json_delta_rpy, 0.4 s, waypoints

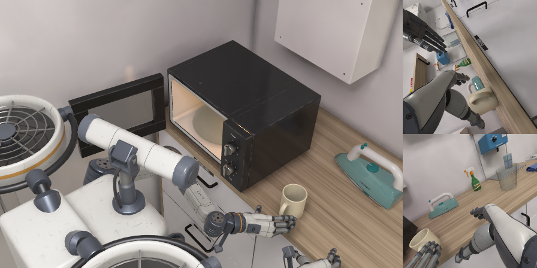R 449 -284 120, 62 62 -48, 73 -69 6, 96, tips 15 -12 123, 21 106 124, 4 106 125, -13 107 122, -28 104 102. L 488 -100 68, 93 23 -29, -24 97 0, 96, tips 15 12 123, 21 -106 124, 4 -106 125, -13 -107 122, -28 -104 102. Camera -323 -709 1321, 47 57 -67, 78 -63 1

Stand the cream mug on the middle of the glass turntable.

{"right": {"position": {"x": 0.1, "y": -0.1, "z": -0.4}}, "left": {"position": {"x": 44.9, "y": 5.7, "z": -8.7}, "rotation": {"roll": 0.0, "pitch": -0.2, "yaw": -0.3}, "middle": {"middle_x": 0.0, "middle_y": 0.1, "middle_z": 0.0}}}
